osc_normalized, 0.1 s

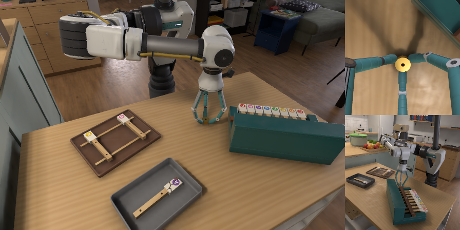R 543 -26 14, -1 0 -100, 92 -39 -1, 23, tips 0 -17 199, 16 9 199, -16 9 199. Base. Camera 1036 -367 536, -70 29 -65, 39 92 0

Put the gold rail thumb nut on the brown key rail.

[0.001, -0.002, 0.054, 0.000, 0.000, 0.000, 0.91, 0.000, 0.000, 0.000, 0.000, 0.000, 0.000, 0.000, 0.000, 0.000, 0.000, 0.000, 0.000]
